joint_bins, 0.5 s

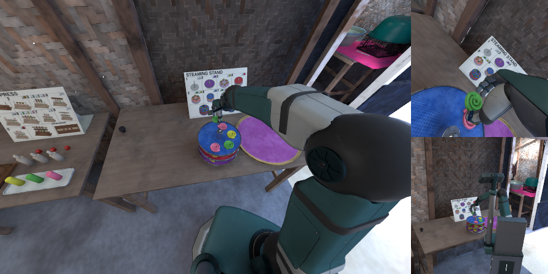R joints -38 14 106 22 -1, 489 355 212, 0 0 -100, 78 62 0, 48, tips 15 14 124, 22 78 125, 4 77 125. Torso joints 565. Base. Head 24 53. Camera 7 203 709, 55 25 -80, 41 -91 0

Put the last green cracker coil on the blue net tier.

118 141 143 100 128 90 128 128 128 128 128 128 128 128 128 128 128 128 128 128 128
